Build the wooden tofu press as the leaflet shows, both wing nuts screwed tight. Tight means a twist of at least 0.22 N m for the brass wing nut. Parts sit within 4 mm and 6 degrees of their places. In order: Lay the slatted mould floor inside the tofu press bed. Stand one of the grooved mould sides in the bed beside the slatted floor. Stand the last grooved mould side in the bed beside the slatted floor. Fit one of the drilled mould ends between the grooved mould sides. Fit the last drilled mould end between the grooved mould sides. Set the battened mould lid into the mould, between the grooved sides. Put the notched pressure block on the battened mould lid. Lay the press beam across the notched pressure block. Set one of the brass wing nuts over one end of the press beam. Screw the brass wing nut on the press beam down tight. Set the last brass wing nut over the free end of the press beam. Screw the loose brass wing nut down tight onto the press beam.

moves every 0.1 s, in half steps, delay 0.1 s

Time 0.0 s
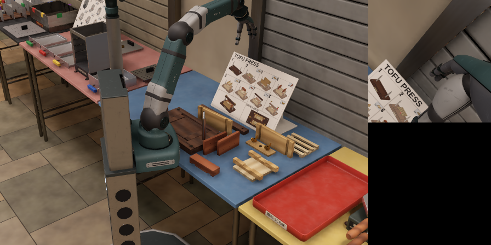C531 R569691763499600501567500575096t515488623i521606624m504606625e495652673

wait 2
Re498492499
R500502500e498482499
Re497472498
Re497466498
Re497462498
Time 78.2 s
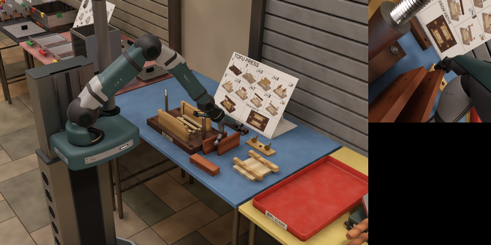C531 R547773673516596478575503566096t514465607i522622614m504620616e466654642

hold
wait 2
R491466509504498491500
R487438515507498488500t500500499
R488446513504498491500i500504496m500506495
Rt501502502i499504496
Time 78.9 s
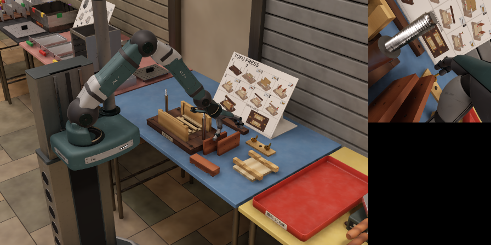C531 R545764675522596481575496567096t514465606i522623613m504622615e461648641

Rm500506496
R500502500500500500500
hold
R501504498i500501500
R506526495498500503500
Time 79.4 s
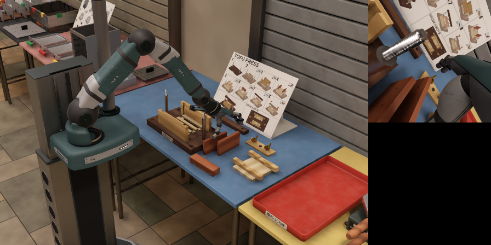C531 R545764675522596481574496567096t515467609i521626610m504627611e461648641

R507546490496502505500
R505550494
R502542497
R500524500500500500500
hold
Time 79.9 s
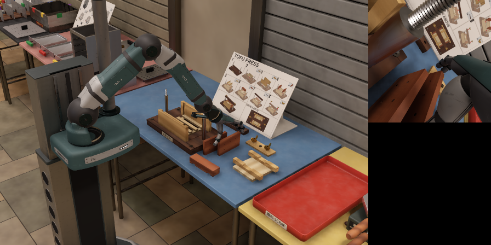C531 R546774674519596479575499566096t514466608i521627610m504627611e466654642

Rt501500500i500494505m500495504
hold
Ri500493505m500495504
R500500500i500493505m500495504
Ri500493504m500495504
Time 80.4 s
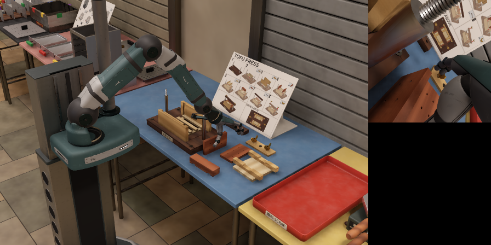C531 R547775674519596480575499566096t515466609i521619616m504622616e466654643

Ri500494504m500495504
Ri500494504m500495504
Rm500494504
Ri500494503m500494503
Ri500493503m500494503
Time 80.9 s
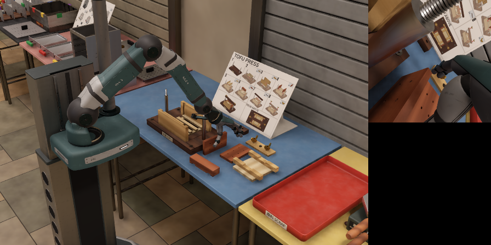C531 R547775674520596480575499566096t515466608i521611622m504613622e466654643

Ri500494503m500494503
Rm500495503
Ri500497502m500495502
Ri500496502m500495501
Ri500495501m500495500
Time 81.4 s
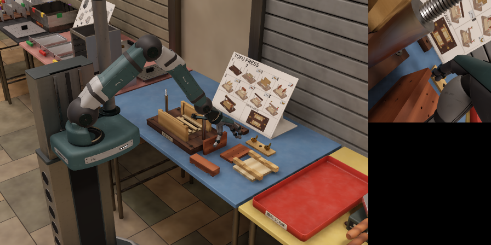C531 R547775674520596480575499566096t515466608i521604625m504606625e466654643

Rt500499499i500496500m500495500
Rt500498499i500495500m500495500
Rt500498498i500496500m500495500
Rt500499499i500495500m500495500
Ri500495500m500495500
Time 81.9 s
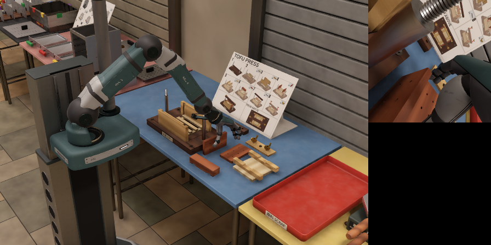C531 R547775674520596480575499566096t515464607i521595626m504597625e466654643

Ri500496500m500495500
Ri500496500m500495500
Ri501495500m500495500
Rm500495500
Ri500495500m500495500
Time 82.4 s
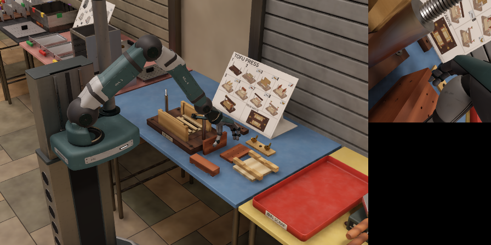C531 R547775674520596480575499566096t515464607i521588625m504590625e466654643

Ri500495500m500495500
Ri500495500m500495500
Ri500495500m500495500
Ri500495500m500495500
Ri500495500m500495500
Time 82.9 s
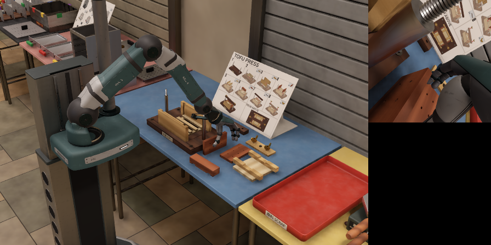C531 R547775674520596480575499566096t515464607i521582625m504583625e466654643

Ri500495500m500495500
Ri500495500m500495500
Ri500495500m500495500
Ri500495500m500495500
Ri500495500m500495500
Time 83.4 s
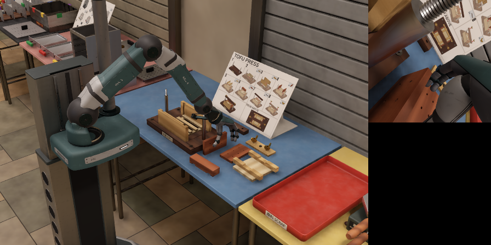C531 R547775674520596480575499566096t515464607i521574625m504575625e466654643

Ri500495500m500495500
Ri500495500m500495500
Ri500495500m500495500
Ri500495500m500495500
Ri500495500m500495500
